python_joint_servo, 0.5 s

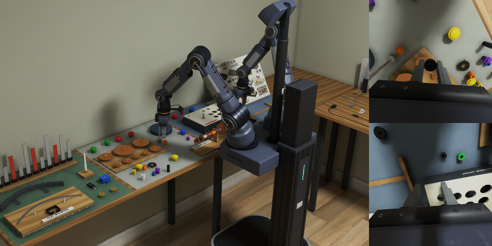R joints -12 29 -18 119 -23 31 22, 405 -229 100, 6 0 -100, 11 99 0, 44. L joints 2 26 -23 108 -13 41 31, 408 361 116, -1 1 -100, -69 72 1, 26. Torso joints 540. Base. Camera -1454 1953 1372, 66 -61 -44, -68 -73 0
right.servo_j([-0.208, 0.499, -0.306, 2.073, -0.406, 0.537, 0.392])
right.gripper.move(0.044)
left.servo_j([0.038, 0.450, -0.408, 1.878, -0.235, 0.723, 0.533])
left.gripper.move(0.026)
torso.move(0.540)
base.move(0.000, 0.000, 0.000)

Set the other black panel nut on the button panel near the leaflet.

right.servo_j([-0.118, 0.316, -0.507, 2.370, -0.570, 0.295, 0.383])
left.servo_j([-0.264, 0.583, -0.465, 1.804, -0.143, 0.766, 1.116])
left.gripper.move(0.018)
